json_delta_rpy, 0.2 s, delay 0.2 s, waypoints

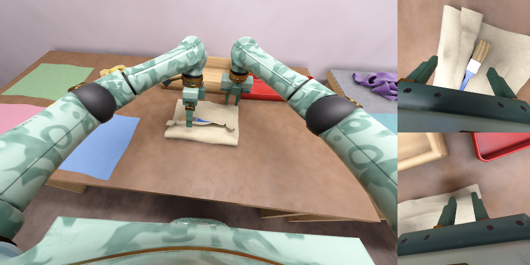R 618 -109 34, -1 -1 -100, -12 -99 1, 31. L 516 55 56, -30 4 -95, 95 -1 -31, 100. Base. Camera 169 4 481, 54 3 -84, 6 -100 0

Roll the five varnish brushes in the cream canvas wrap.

{"right": {"position": {"x": -0.4, "y": 0.1, "z": 1.2}, "rotation": {"roll": 0.0, "pitch": -0.1, "yaw": 0.0}}, "left": {"position": {"x": -3.2, "y": -1.0, "z": -8.7}, "rotation": {"roll": -1.5, "pitch": 2.5, "yaw": -4.6}}, "base": {"forward": 0.1, "left": -0.1, "turn_left": 0.0}}
